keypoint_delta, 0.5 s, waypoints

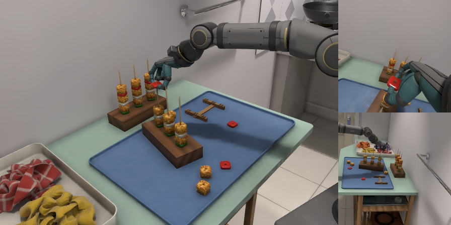R -58 398 815, -40 88 -25, -54 0 84, 13, tips 14 21 90, 15 56 91, 5 38 52. Base. Camera 578, -2 51 86, 100 5 0

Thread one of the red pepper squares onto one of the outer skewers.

R501547503494500510507500488t500511496i501489495m500500501 B500500500
